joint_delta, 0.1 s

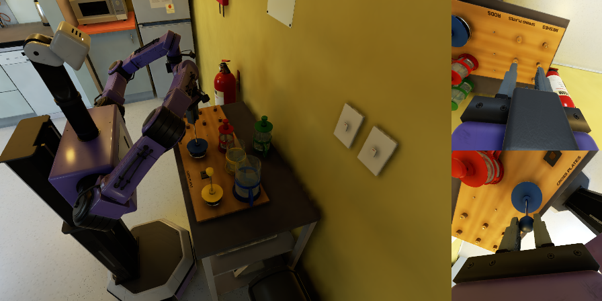R joints 129 -9 75 73 102 102 88, 403 147 219, 0 0 -100, -70 -71 0, 26. L joints 128 84 83 112 -6 -157 -78, 388 400 247, 0 0 -100, -4 100 0, 35. Torso joints 666. Base. Camera 321 -675 818, 19 69 -70, 96 -29 -3

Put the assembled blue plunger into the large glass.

R529523506500503537468496 L500499500500500501500500 B500500500
